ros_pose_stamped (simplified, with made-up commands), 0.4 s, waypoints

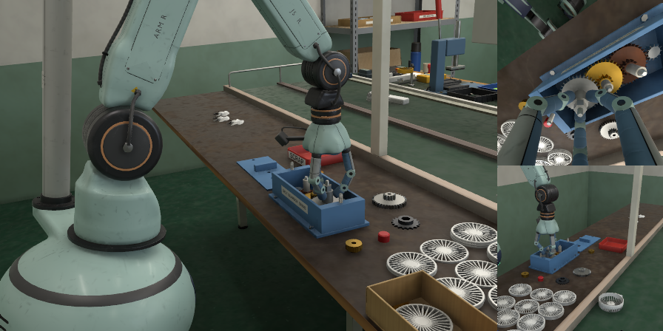R 352 -83 69, 0 0 -100, 96 27 0, 21, tips 0 -17 147, 16 9 147, -16 10 147. Camera -306 -776 466, 53 78 -33, 82 -58 -7
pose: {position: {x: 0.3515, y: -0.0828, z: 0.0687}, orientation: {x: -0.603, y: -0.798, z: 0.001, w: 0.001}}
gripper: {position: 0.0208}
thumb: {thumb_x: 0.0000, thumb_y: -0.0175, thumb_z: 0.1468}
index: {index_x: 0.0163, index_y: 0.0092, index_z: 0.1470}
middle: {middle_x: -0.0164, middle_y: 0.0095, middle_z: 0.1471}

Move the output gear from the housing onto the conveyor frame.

pose: {position: {x: 0.3517, y: -0.0829, z: 0.0721}, orientation: {x: -0.603, y: -0.798, z: 0.001, w: 0.001}}
gripper: {position: 0.0030}
thumb: {thumb_x: 0.0000, thumb_y: -0.0095, thumb_z: 0.1428}
index: {index_x: 0.0031, index_y: 0.0022, index_z: 0.1407}
middle: {middle_x: -0.0010, middle_y: 0.0007, middle_z: 0.1397}
